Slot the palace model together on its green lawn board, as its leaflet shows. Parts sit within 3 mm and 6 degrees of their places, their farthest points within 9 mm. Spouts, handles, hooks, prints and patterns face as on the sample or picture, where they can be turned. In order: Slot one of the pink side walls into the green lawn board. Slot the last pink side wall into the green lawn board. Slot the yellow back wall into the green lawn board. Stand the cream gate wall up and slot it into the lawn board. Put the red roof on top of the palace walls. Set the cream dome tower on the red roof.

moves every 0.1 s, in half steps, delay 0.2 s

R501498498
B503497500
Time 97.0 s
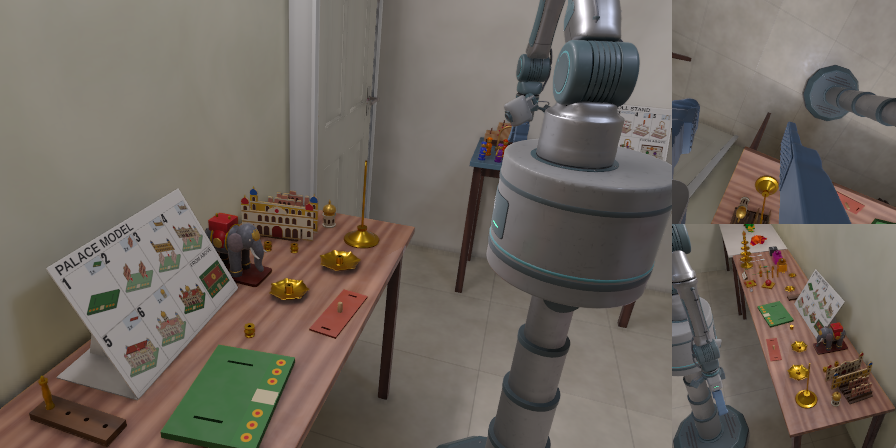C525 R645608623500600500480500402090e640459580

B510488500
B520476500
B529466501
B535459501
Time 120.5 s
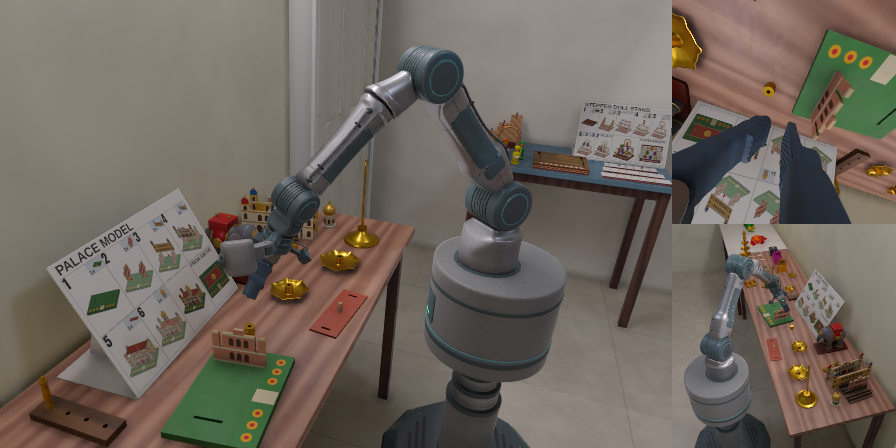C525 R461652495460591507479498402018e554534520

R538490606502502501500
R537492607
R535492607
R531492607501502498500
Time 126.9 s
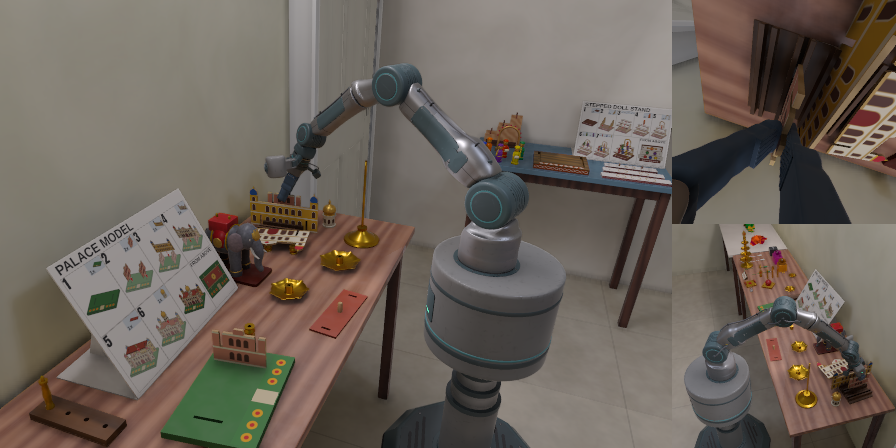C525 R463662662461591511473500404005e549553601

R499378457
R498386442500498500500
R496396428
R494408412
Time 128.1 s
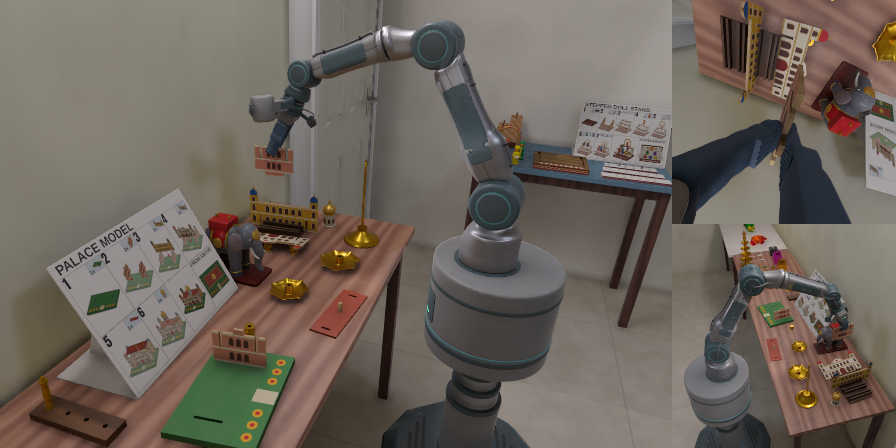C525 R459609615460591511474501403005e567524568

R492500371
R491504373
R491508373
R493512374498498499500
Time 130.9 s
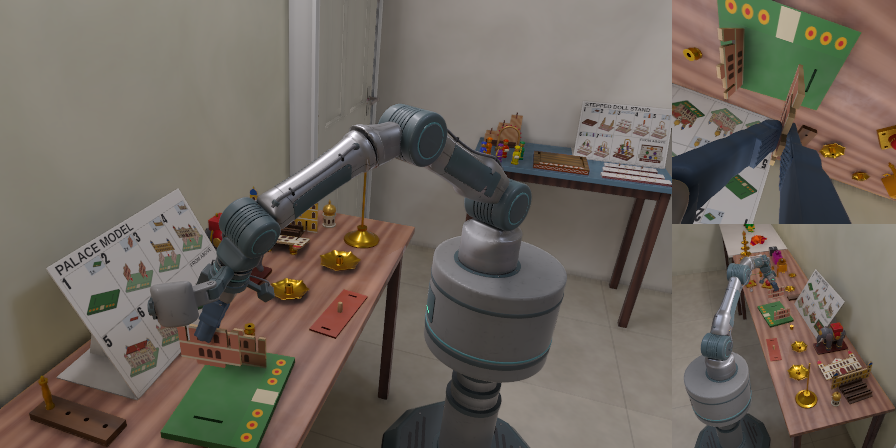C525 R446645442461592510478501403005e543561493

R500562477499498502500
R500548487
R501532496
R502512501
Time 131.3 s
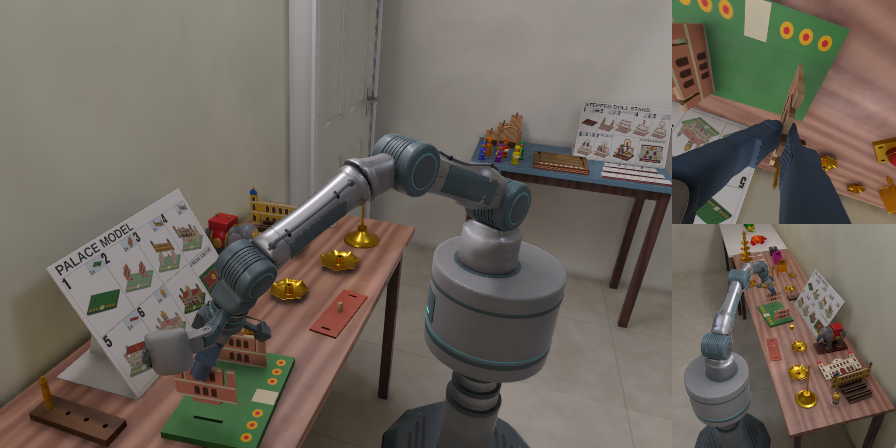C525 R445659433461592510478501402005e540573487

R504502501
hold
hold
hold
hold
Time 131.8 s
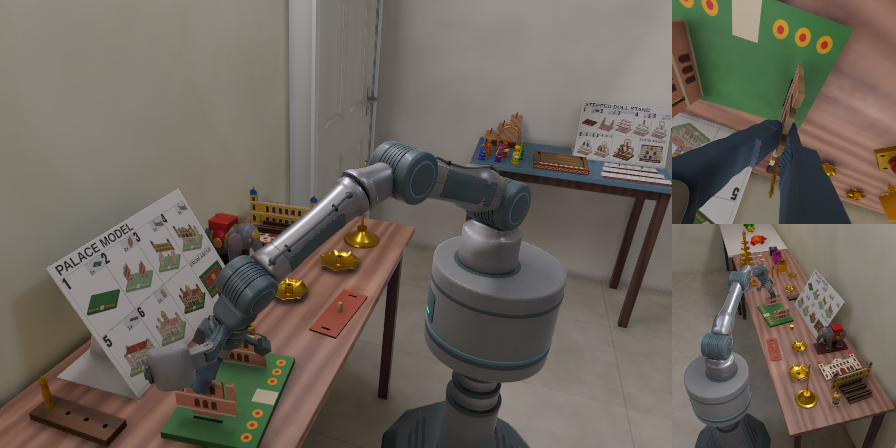C525 R445664432461591509479501402005e540575486

R502496505
R504494508
hold
hold
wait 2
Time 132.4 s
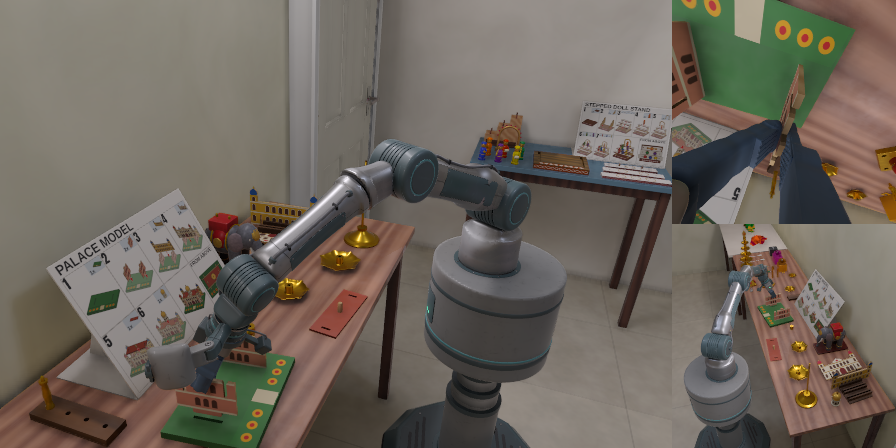C525 R445664433461591509479501402005e540574486

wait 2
R502500501
R502504501
R502508501497500501500
R502508501
R502508501
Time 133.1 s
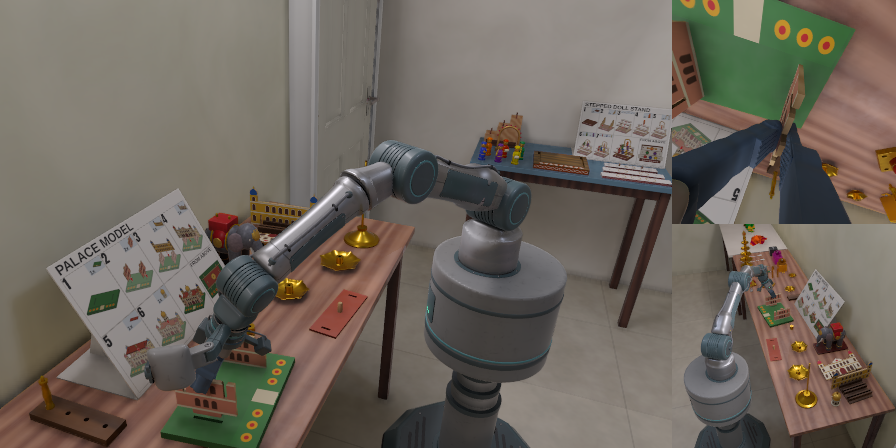C525 R445665433461591509479500402005e539575486

R504508501
R503508503
R503508503
R503508503
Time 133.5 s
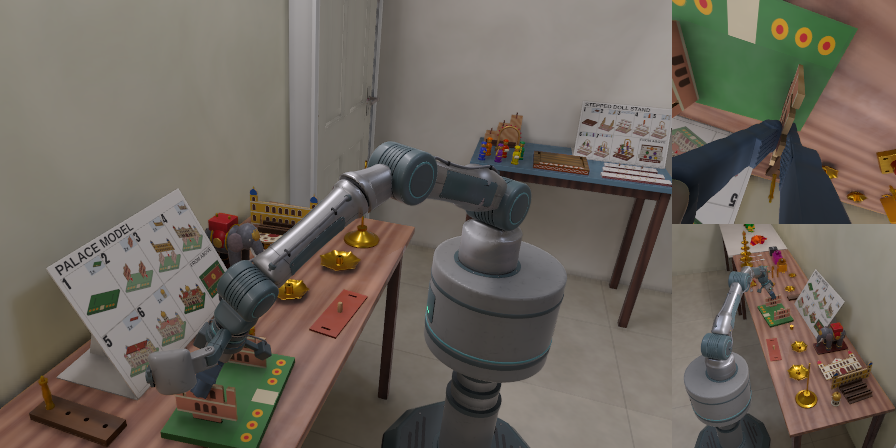C525 R445667433460591508479500402005e539576486

R503512503
R503514503
R503516503
R501516503
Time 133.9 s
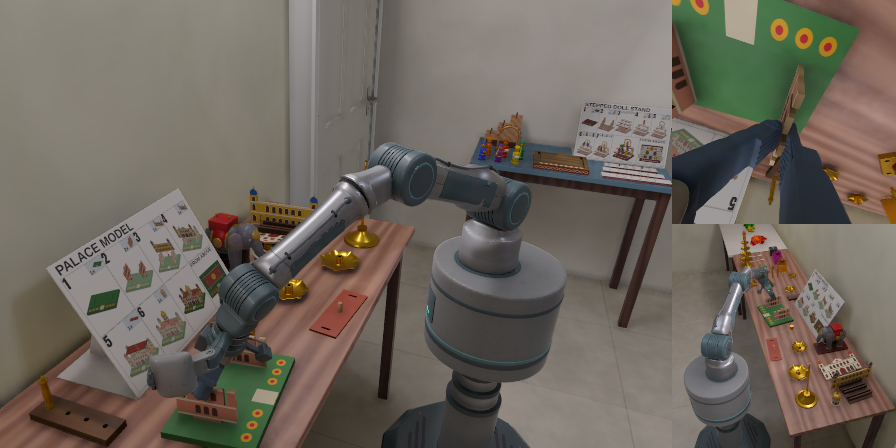C525 R445669433460591508479499402005e539576486

R503518503
R503516503
R503518503
hold
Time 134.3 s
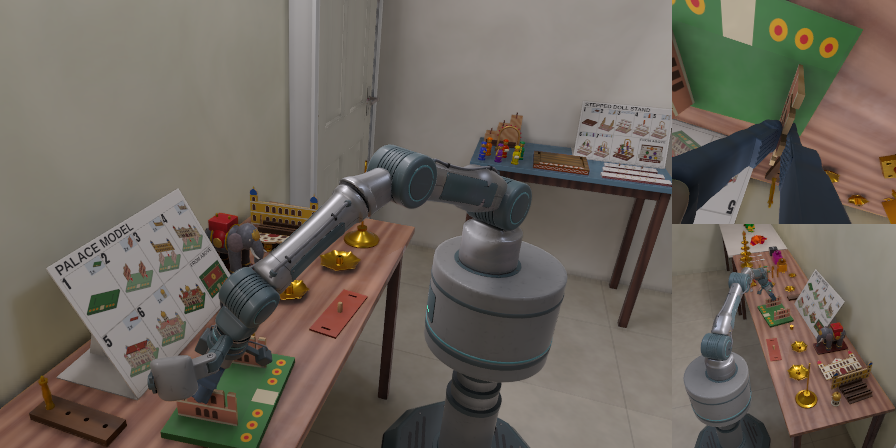C525 R445670433460591508479499402005e539577485

hold
hold
R501506503
R502498501498500499512
R502496501
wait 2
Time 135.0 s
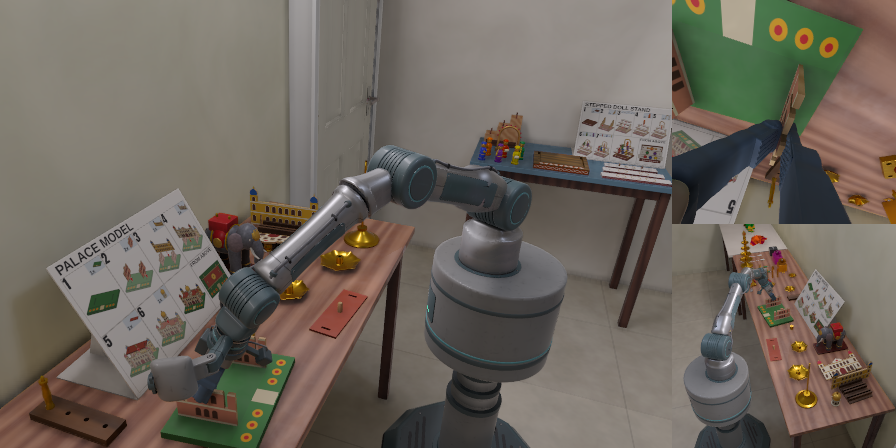C525 R445670433460591508479499402005e539577485

R503494503500500500500
hold
hold
hold
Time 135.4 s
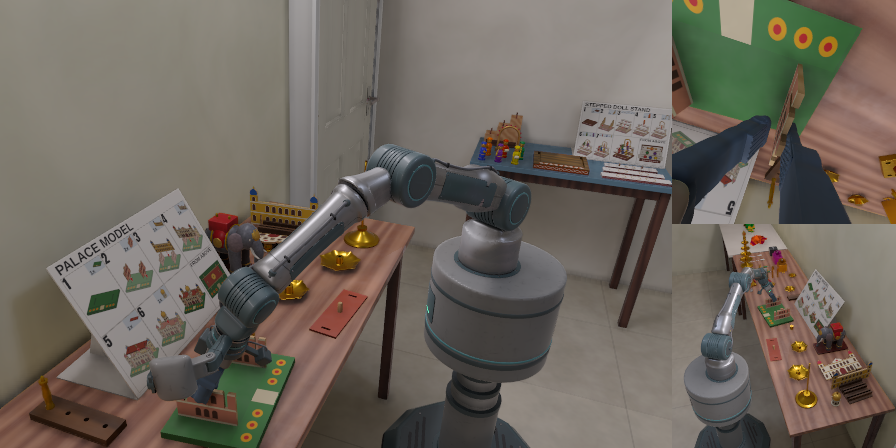C525 R445670433460591508479499402018e539577486

R503468499
R503438499
R510420519
R519428547
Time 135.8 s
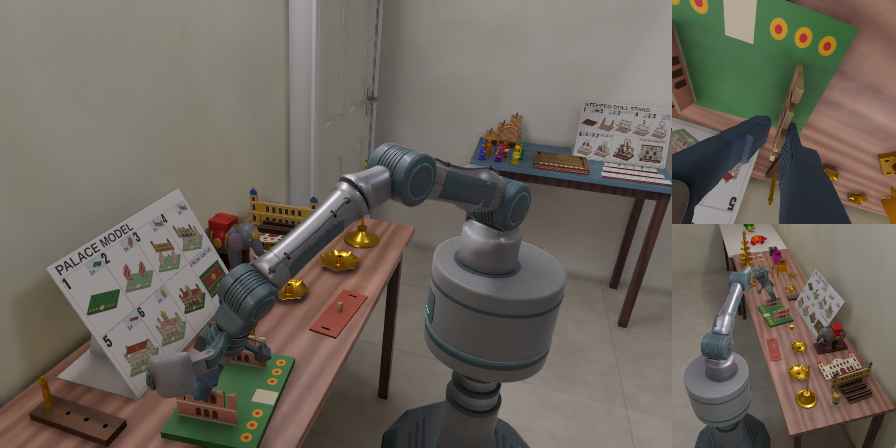C525 R445666433460591508479499402018e539576486

R527448578
R533470597501502498500
R535484607
R537488607
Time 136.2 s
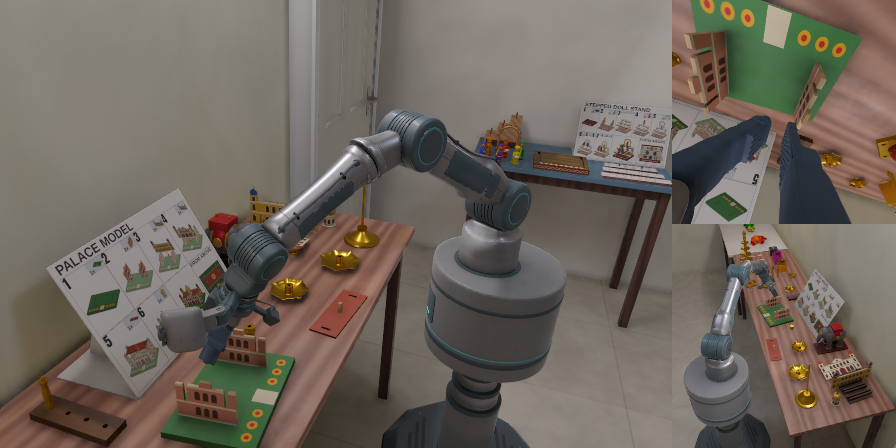C525 R449654444460591507479499402018e543561492

R537492607501502498500
R537494607
R537494607
R537494607501502496500
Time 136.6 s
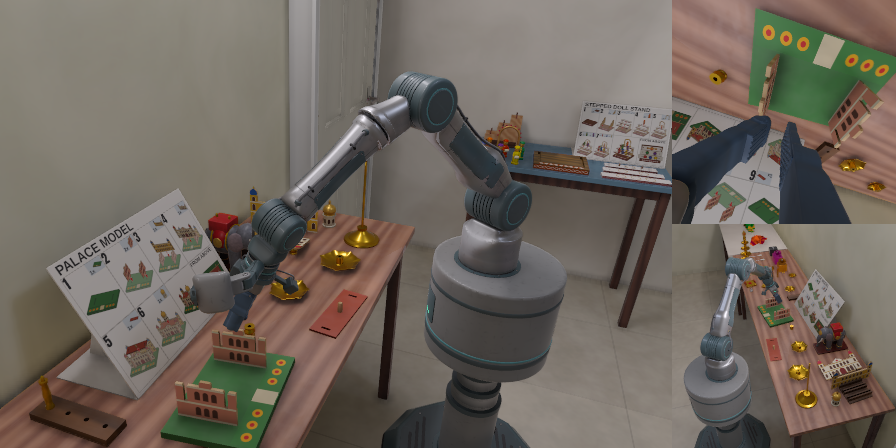C525 R456652466460592508478499402018e549545505

R537496607
R535498609
R533496608
R530496609501502498500
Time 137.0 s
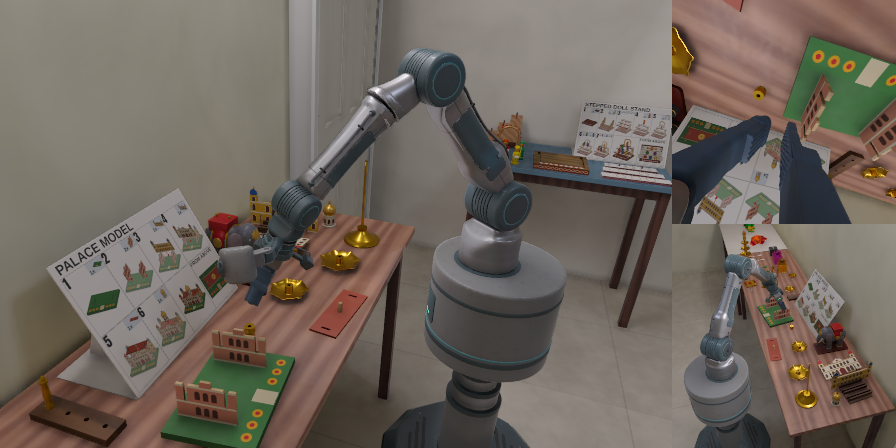C525 R463652489462592508477499403018e554535517

R528496608
R526496610
R524496609501502498500
R521498610
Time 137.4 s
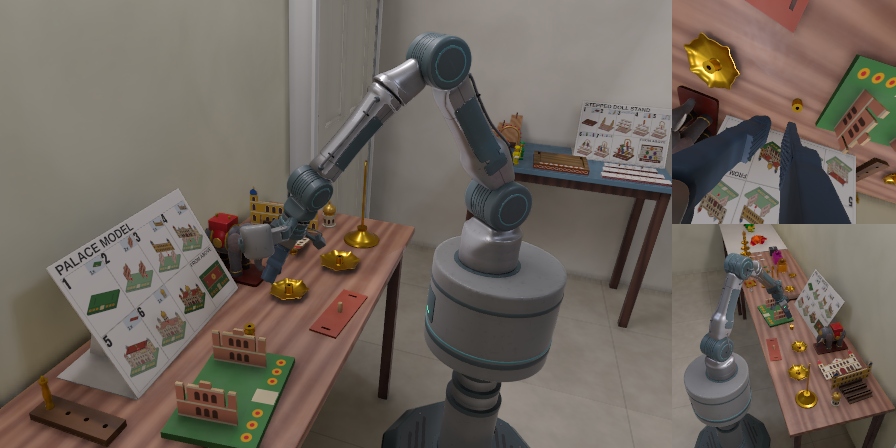C525 R470652514462592508477499403018e560527531

R519496611
R516496612
R514496612501502498500
R513498611
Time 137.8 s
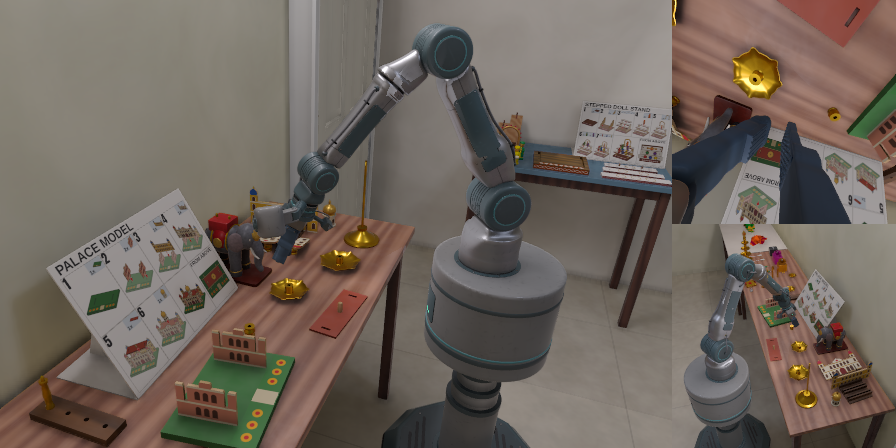C525 R473652535463593508476499403018e563525539

R508496612
R508496612
R504498612501500498500
R502498611
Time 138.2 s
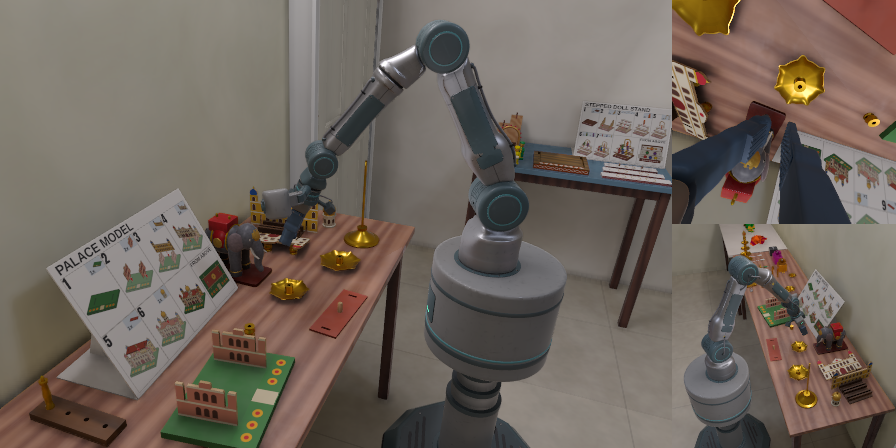C525 R475652558464593508476499403018e564524548

R497496612503502499500
R497496612503502499500
R494498609
R494498609
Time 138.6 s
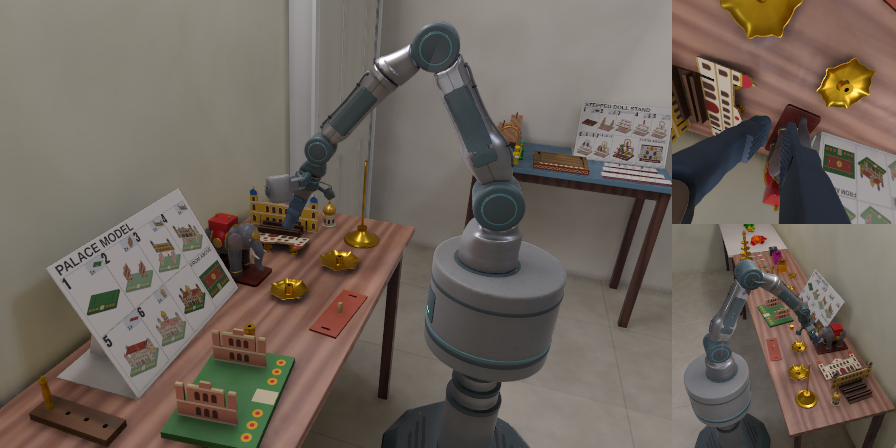C525 R474651582465593508475499403018e563525558

R493498606501502498500
R492498604
R491500599
R492500597
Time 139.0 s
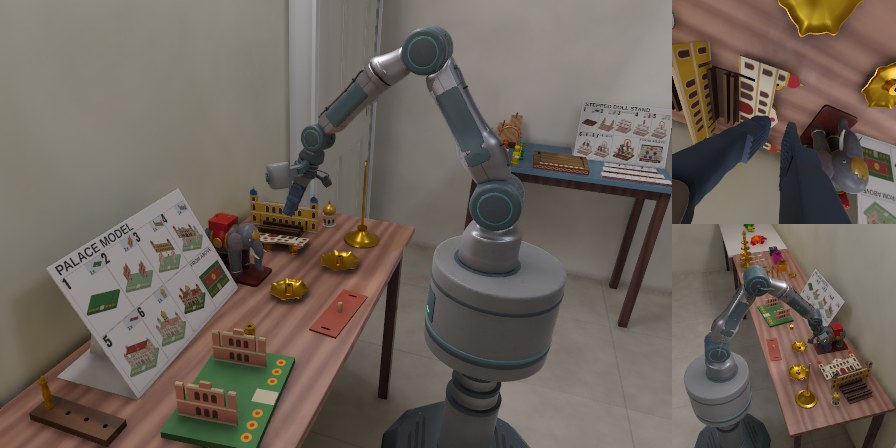C525 R472652605466594508475499403018e561528569

R493500593
R494502592
R494504587
R493504583503502499500
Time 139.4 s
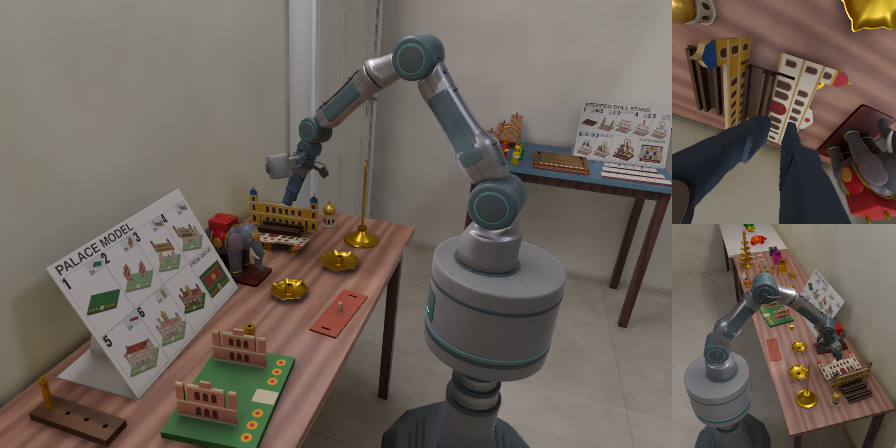C525 R471652626466594508474499403018e557533579

R494506574
R496510564
R499512544
R498510523
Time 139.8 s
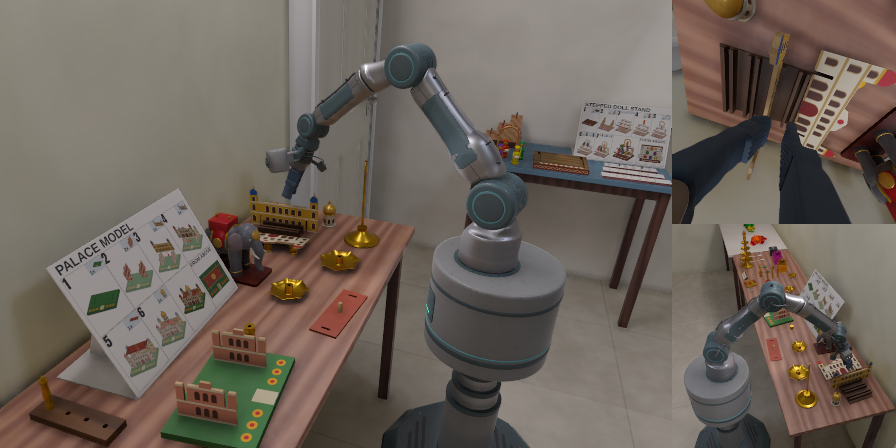C525 R469654645467594509474500404018e554541590

R500504506
R502500501500500500500
R503498497
hold
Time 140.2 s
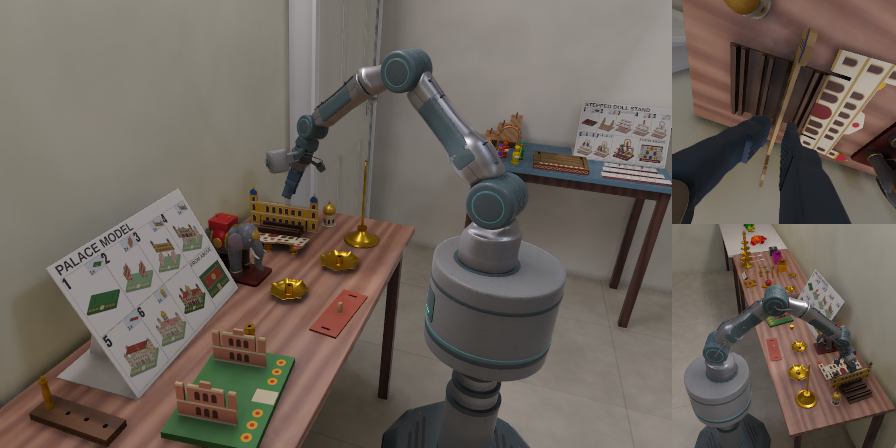C525 R468656648467594509474500404018e553543592

hold
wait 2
R500498494
hold
hold
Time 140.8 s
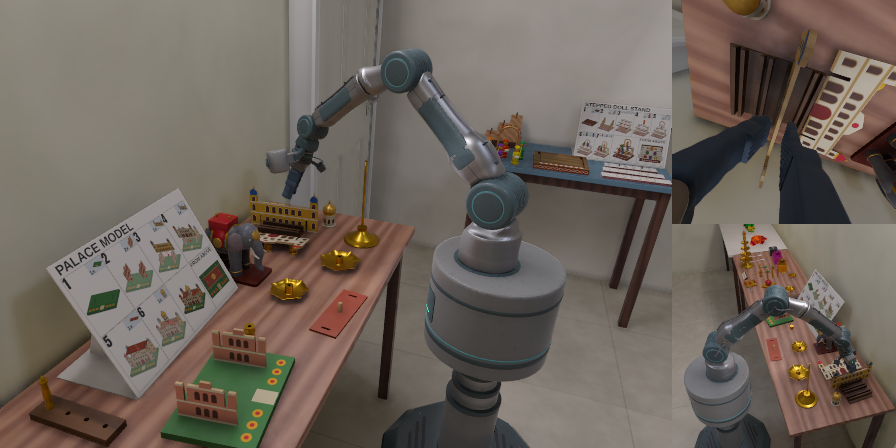C525 R469656648467594509474500404018e553544593

hold
R494516500
R487538502
R482556504
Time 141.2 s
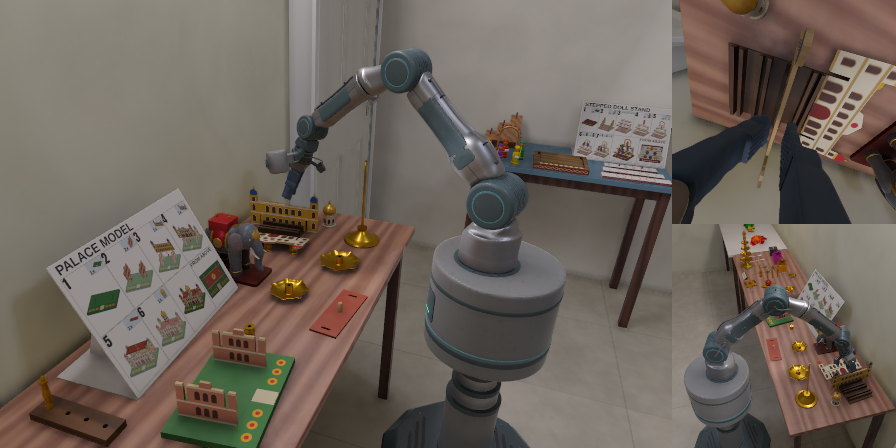C525 R468657647467594509474500404018e552543592

R483556506502500501500
R487542506
R494526504
R497508501
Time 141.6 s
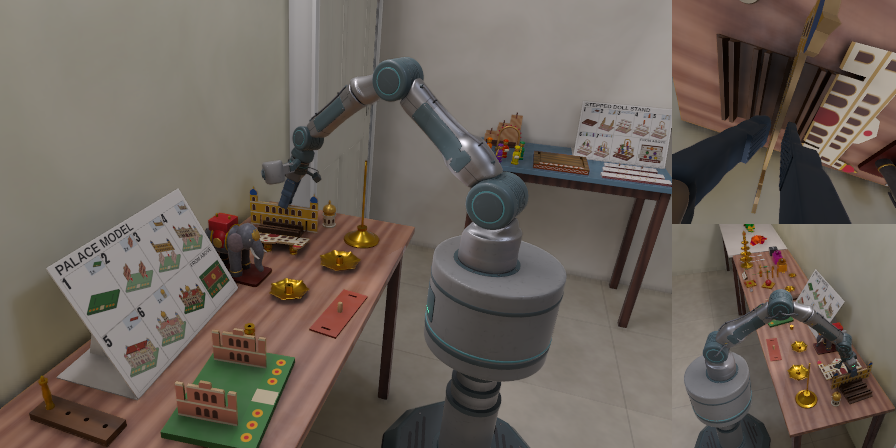C525 R465667649467594509474500404018e547550596

R500500500
hold
R503498499500500500482
hold
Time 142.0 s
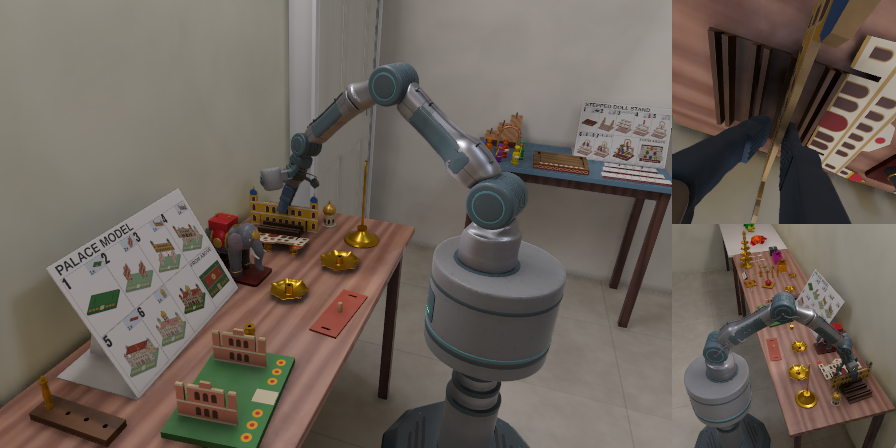C525 R463671649467594509474500404018e545553597

hold
hold
hold
hold
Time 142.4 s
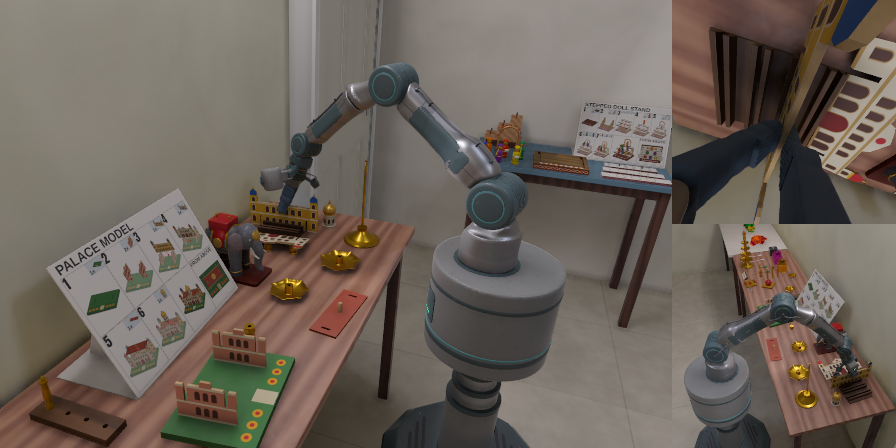C525 R464671650467594509474500403005e545553597

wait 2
R501466496
R501434496
R500402494
R500390489500498500500
R498384482500496500500
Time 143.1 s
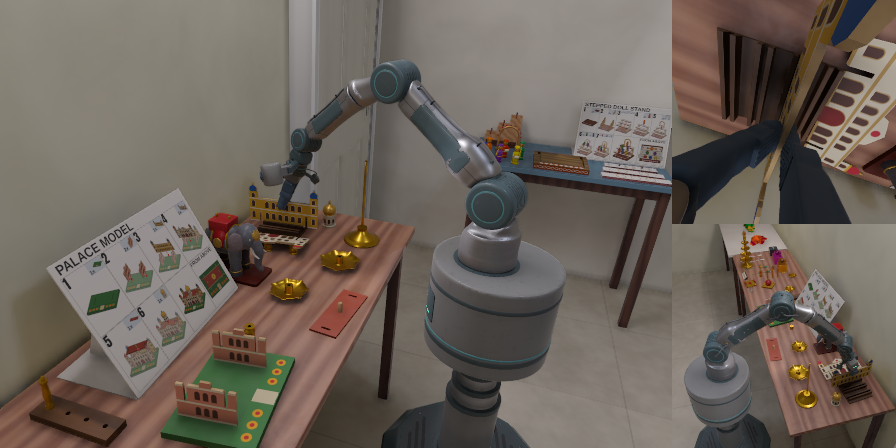C525 R464665649467594509474500403005e547550595

R500386472500494500500
R497392461501490498500
R495396449501488498500
R494404436500484500500
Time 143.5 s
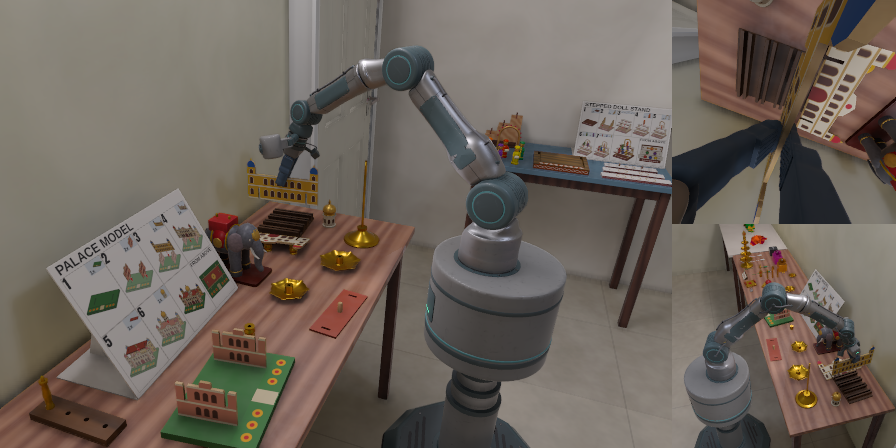C525 R463642646466594509476500403005e554540589

R492412423500482500500
R491426409500480500500
R490440400500478500500
R490454394502474501500
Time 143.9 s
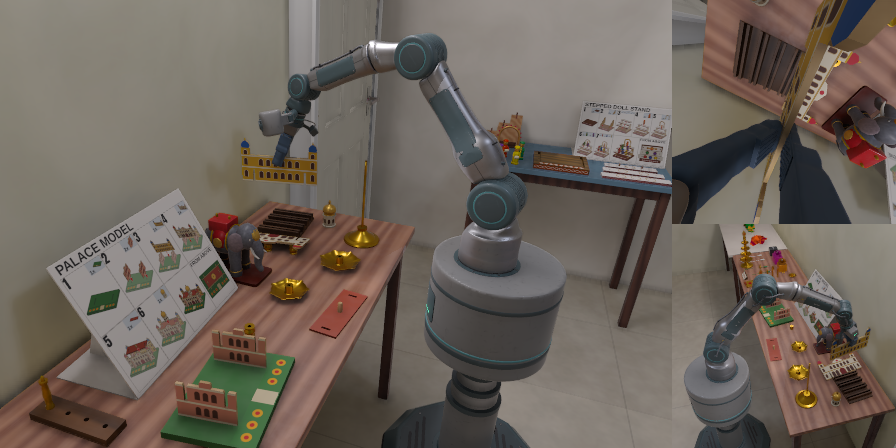C525 R462622634466594506487501401005e560532580

R489464390502472501500
R489476385500474500500
R487484384500474500500
R488494383500472500500
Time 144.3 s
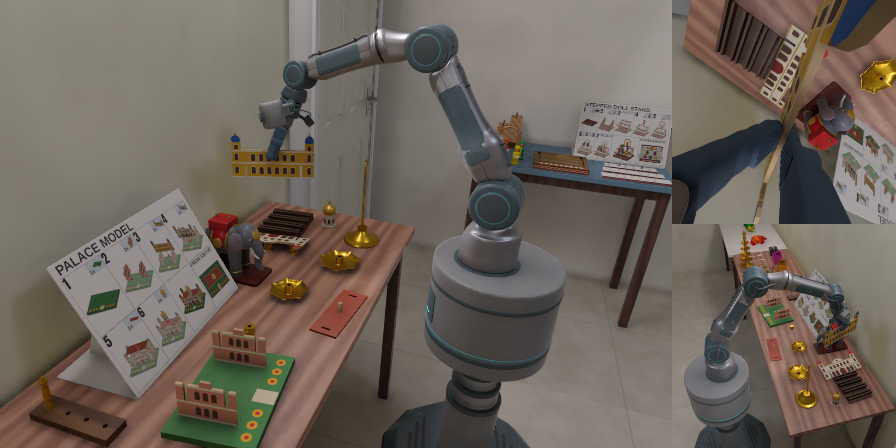C525 R459612612465594501505503400005e564527570

R490498383500472500500
R490506383500472500500
R489510385499472502500
R488514387499474502500
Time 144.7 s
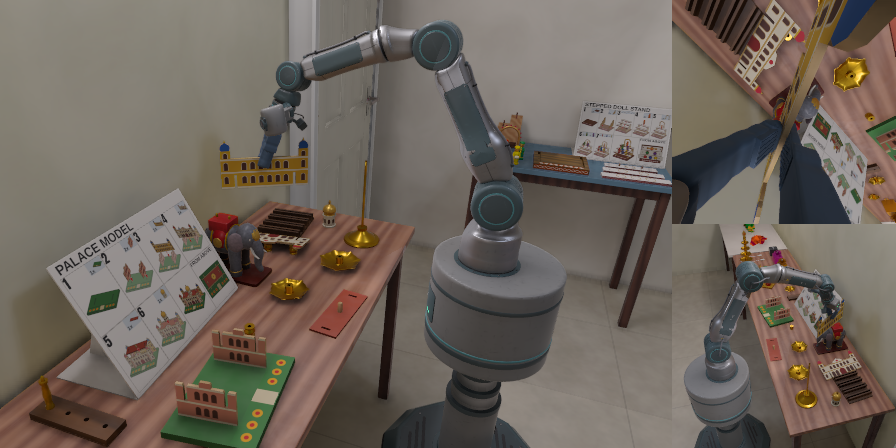C525 R456611587466594495524504403005e566524562

R490516388499474502500
R490520388500472500500
R490524388500472500500
R490524388499474502500
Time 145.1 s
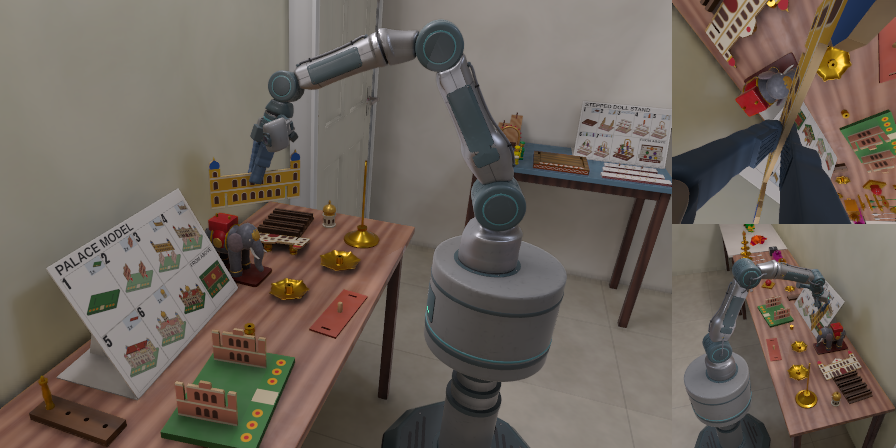C525 R454614563467594489543505410005e564524555

R492526388499474502500
R491524390499474502500
R489524390499474502500
R489526390499474502500
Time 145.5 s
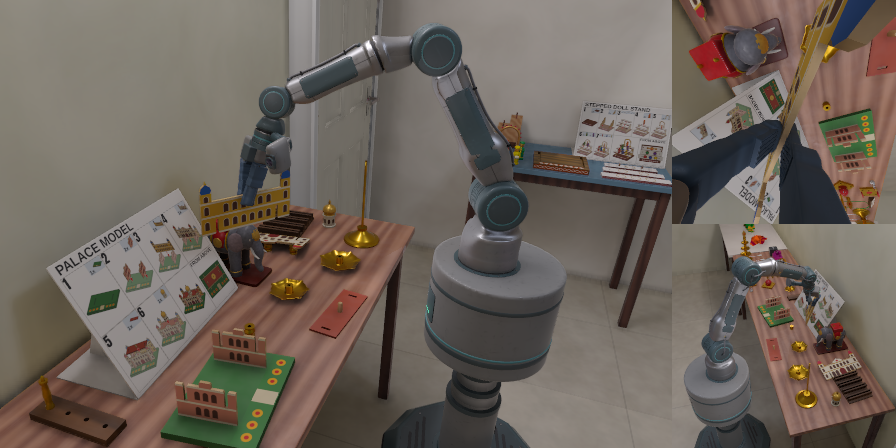C525 R451620539469594484560506420005e560526548

R489526390499474502500
R491526390499472502500
R491524390499472502500
R492524393499474502500
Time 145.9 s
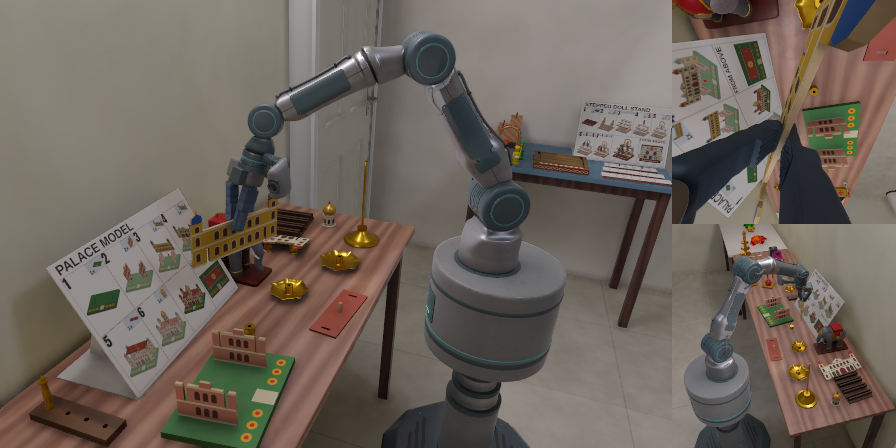C525 R449626516472594479574507433005e554530540

R491524397499476502500
R492524401499476502500
R491524403499476502500
R492524405499476502500
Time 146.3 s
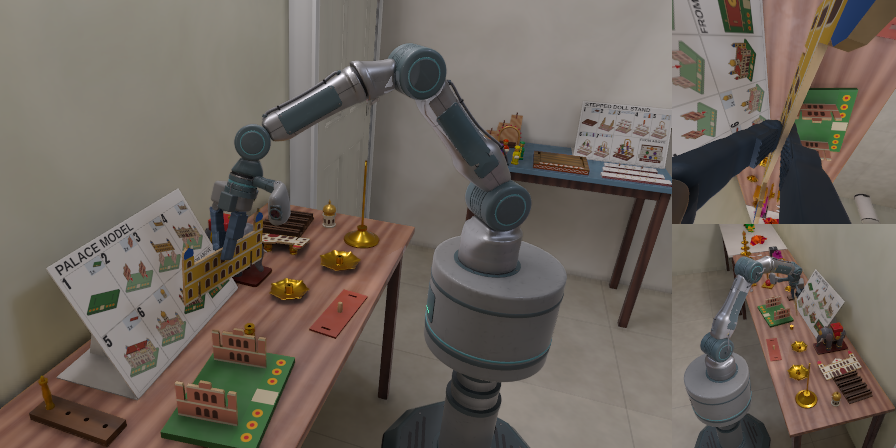C525 R446632490476594474586508450005e546538529

R493524408497478501500
R493524414497480501500
R495526420499480502500
R495528428499482502500
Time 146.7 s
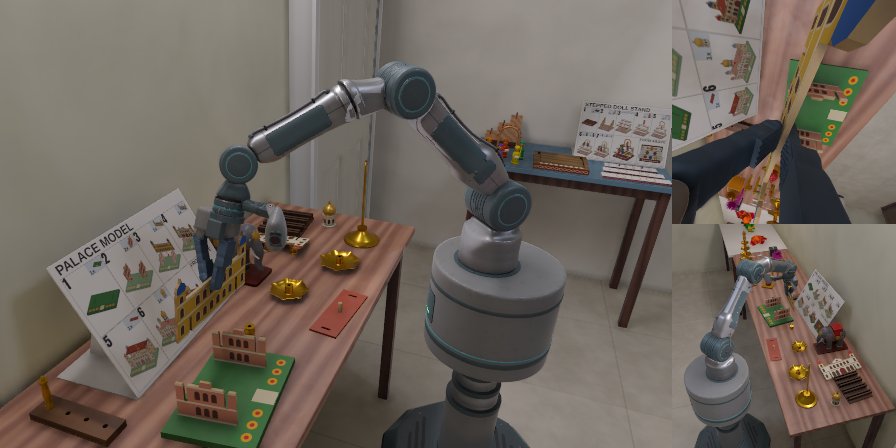C525 R444638470481594470593508465005e540547520

R496528437499486502500
R498522459497490501500
R501514479497494501500
R501504496
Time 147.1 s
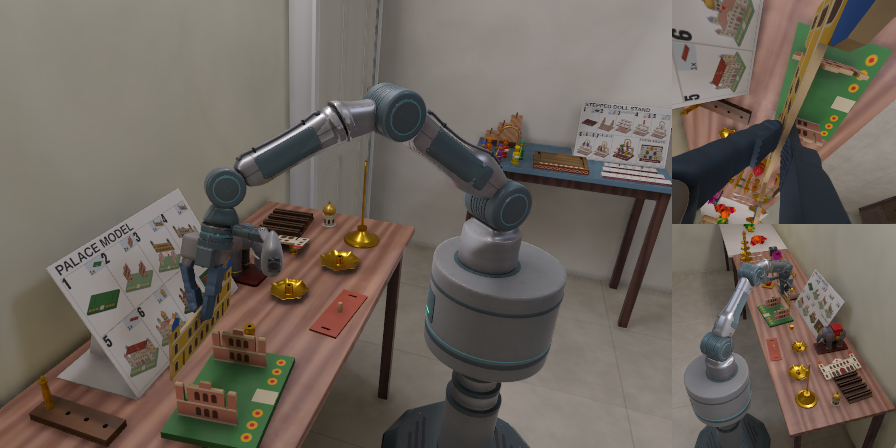C525 R442644456484594469597509476005e536554514

R504500501
hold
hold
hold
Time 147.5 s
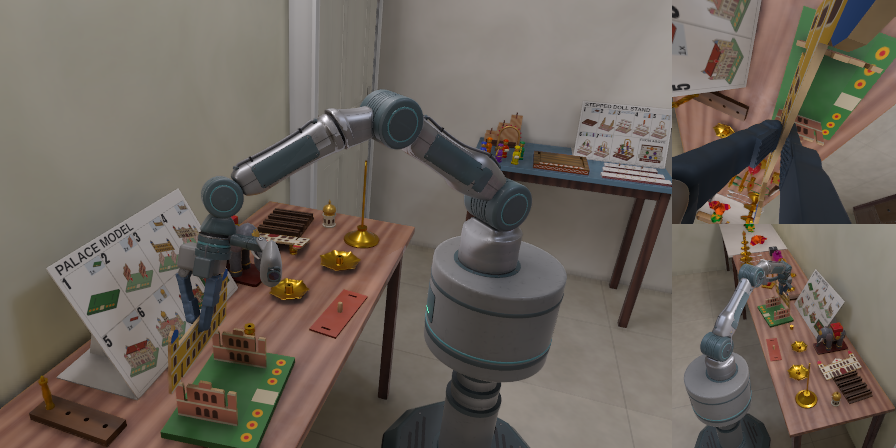C525 R442647453484593467597509479005e535556512

hold
hold
R502496505
R504496508
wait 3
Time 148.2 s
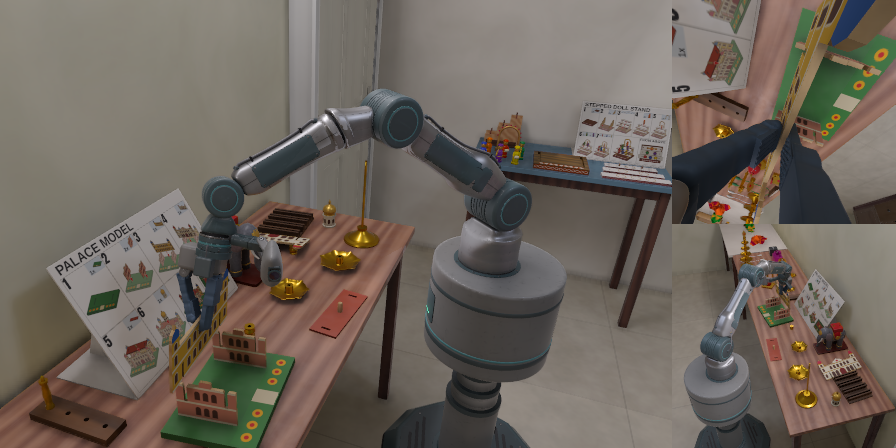C525 R442647454484593467597509478005e535556513

R504502501502500501500
R504508501
R506512502
R504512501501500498500
R504512501
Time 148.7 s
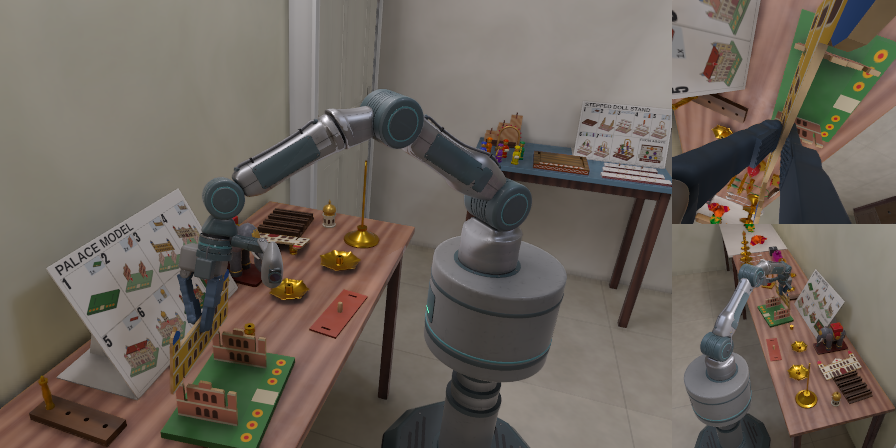C525 R443648454484593468597509479005e535556512

R502514501
R503514503
R503516503
R502516501502500501500
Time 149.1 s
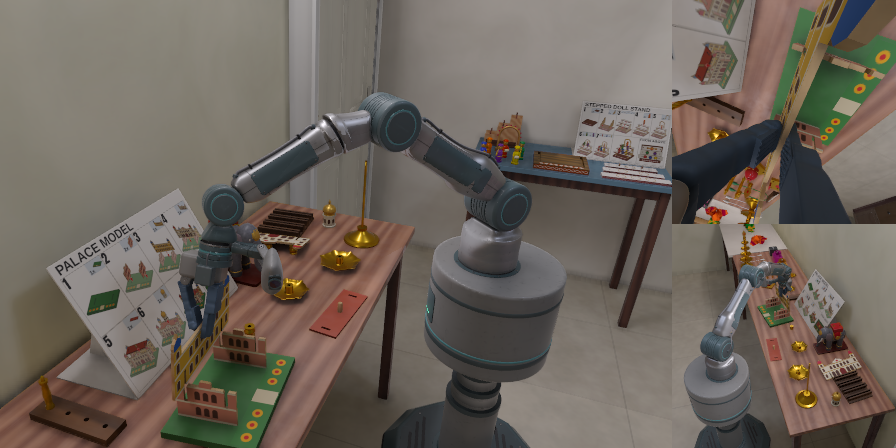C525 R443651454485594468597508479005e534557512

hold
hold
hold
hold
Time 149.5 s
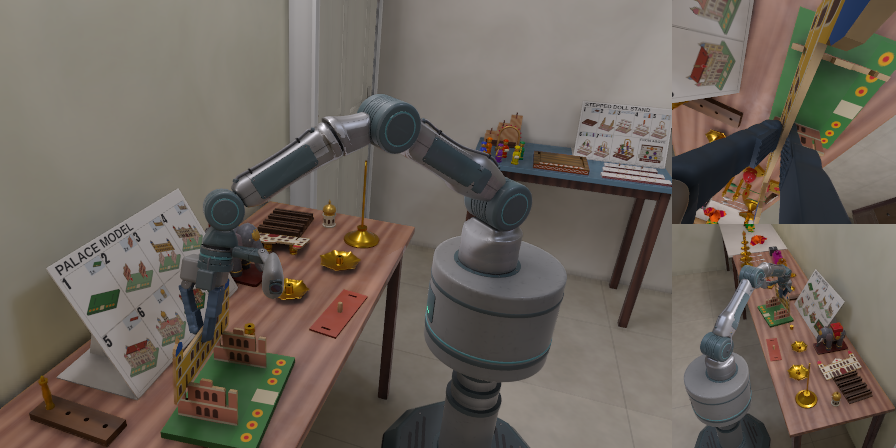C525 R443653454485594469597509479005e533558511

R499510502499502497500
R499520502498502495500
R499528502499502496500
R500526500
R503524499
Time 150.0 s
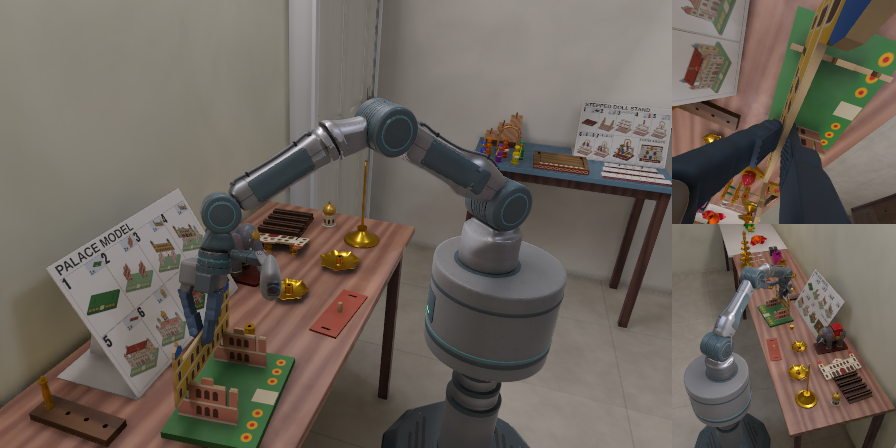C525 R443656454488594468598506479005e532560511

R502522501500500500500
R502524501501500498500
R502524501
hold
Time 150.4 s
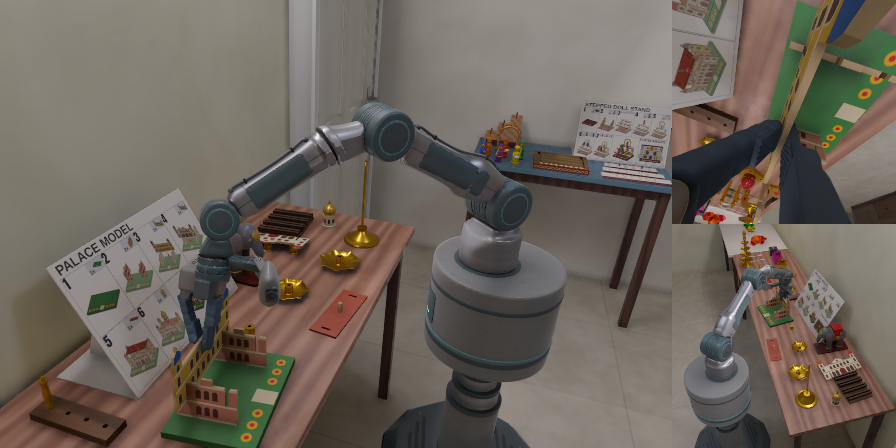C525 R442660454488594468598505478005e531563511

hold
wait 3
R504508501501500503500
R504502501502500507500
R505498504
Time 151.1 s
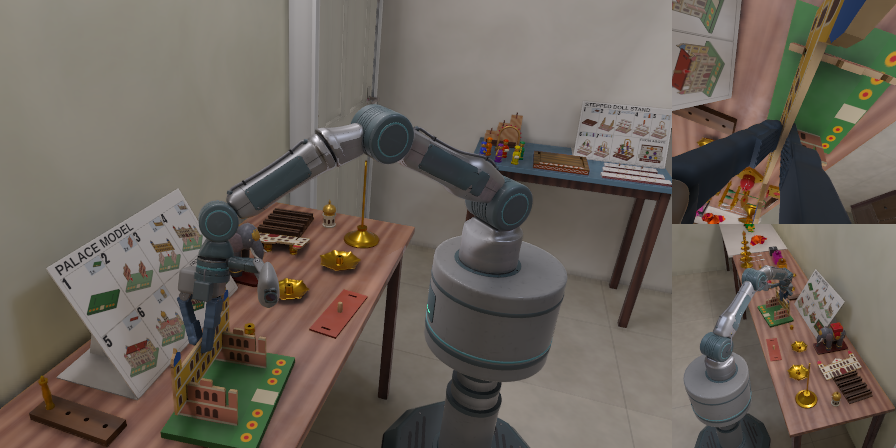C525 R442660454489594467598504478005e530564511

R504498506
R504500508
R504506508
R502510505504500501500
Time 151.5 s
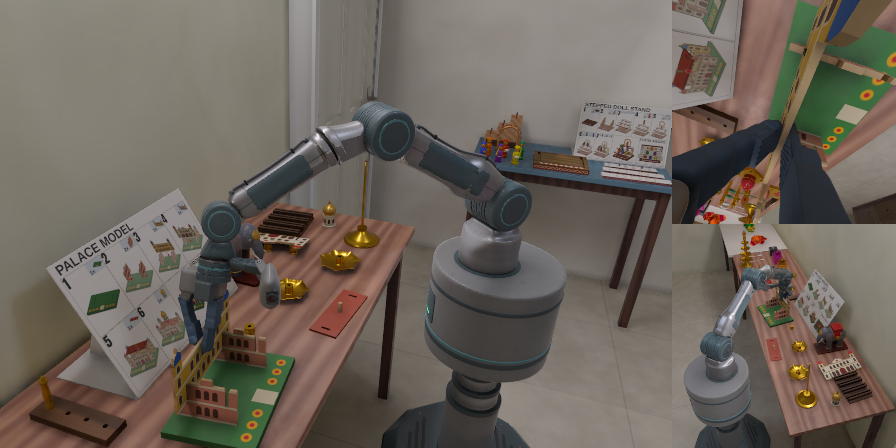C525 R442660454487594468597506478005e531562511

R502512501506500500500
hold
hold
hold
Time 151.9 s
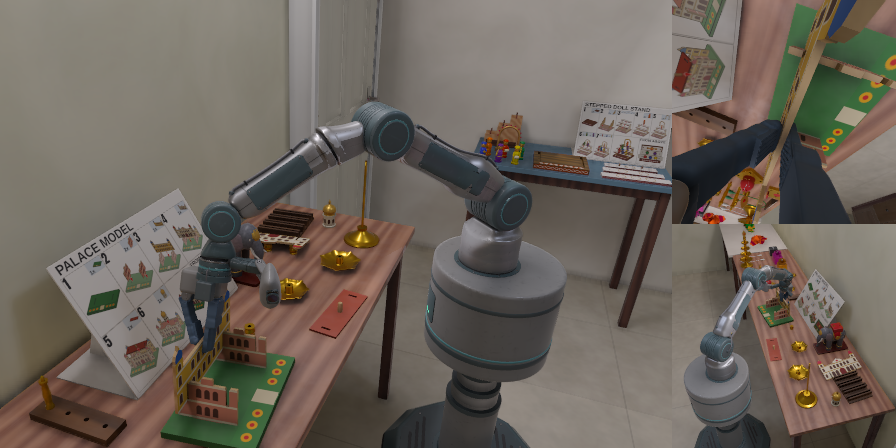C525 R443661455488594468597505478005e530563511

hold
R503508499
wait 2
R504502501502500505500
R504496501502500507500
R504496506
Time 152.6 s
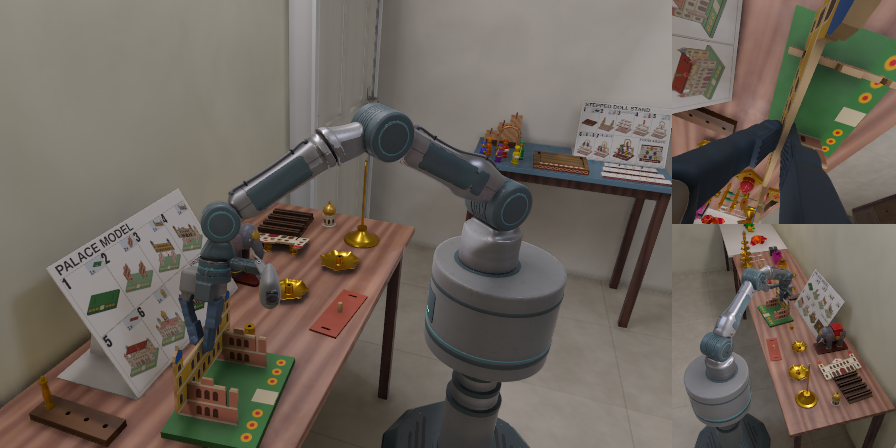C525 R443661455488594469597506478005e530563511

R504496508
R504498508501500503500
R504500508504500501500
R504504506508500501500
